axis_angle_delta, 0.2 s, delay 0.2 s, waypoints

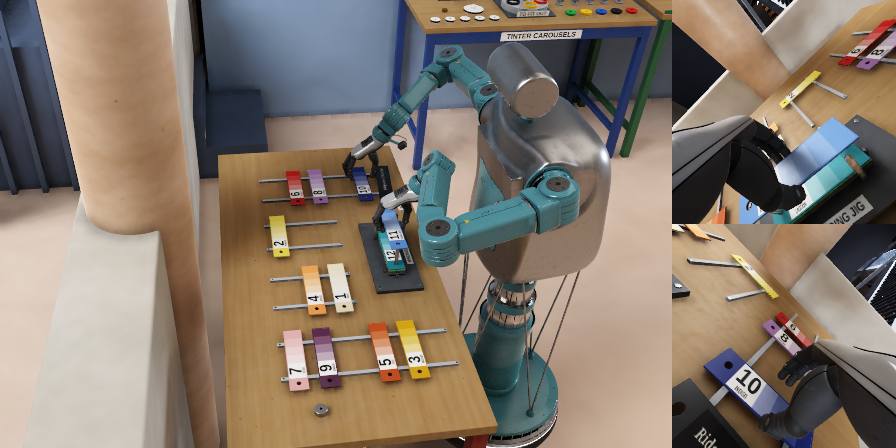R 417 -363 42, 0 0 -100, 100 3 0, 51, tips 15 14 124, 21 79 125, 4 80 125. L 399 -4 114, 0 -1 -100, -100 -1 0, 40, tips 14 -20 124, 21 -74 125, 5 -75 125. Base. Camera 822 1532 1333, -13 -78 -61, -99 15 2

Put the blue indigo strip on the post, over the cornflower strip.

right position: 0.0 0.0 -0.1; rotation: 0.14 0.04 0.99 1.0; gripper: 5.1; thumb: 0.0 0.0 0.0; index: 0.0 0.0 0.0; middle: 0.0 -0.1 0.0
left position: 0.0 0.0 -1.4; rotation: -0.50 0.00 0.87 0.4; gripper: 2.5; thumb: 0.1 -1.5 -0.3; index: 0.0 1.0 -0.2; middle: 0.0 0.6 -0.2
base: 0.0 0.0 0.0
